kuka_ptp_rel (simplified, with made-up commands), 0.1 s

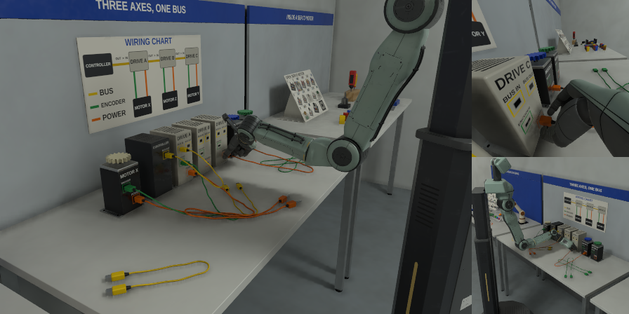R joints -26 12 88 -40 -63 109, 706 178 46, 59 32 -74, 48 -88 0, 14, tips 19 32 149, 21 80 150, 8 51 88, -13 48 80. Torso joints 674. Base. Camera -560 838 521, 83 -45 -32, -48 -88 0

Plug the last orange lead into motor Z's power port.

PTP_REL {A1 0.48, A2 -0.64, A3 1.82, A4 1.31, A5 -0.66, A6 -1.91}
GRIP(13.9)
